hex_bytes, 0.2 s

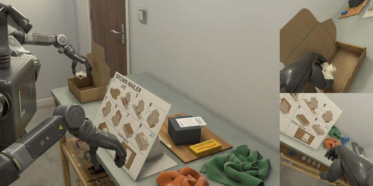R -111 614 876, 0 100 1, 93 -1 37, 50, tips 15 14 124, 21 79 125, 4 79 126, -13 80 122, -27 82 109. L -340 638 1773, 0 100 0, -100 0 -5, 50, tips 15 -14 124, 20 -78 125, 4 -79 125, -12 -73 121, -28 -75 110. Base. Camera 1571, 0 39 92, 100 1 0

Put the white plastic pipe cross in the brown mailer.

8008008008008008007AD8008008008008008008008008008008008008008008007F87F488A800800800A1E800800800800800800800800800800800800800800800800800800
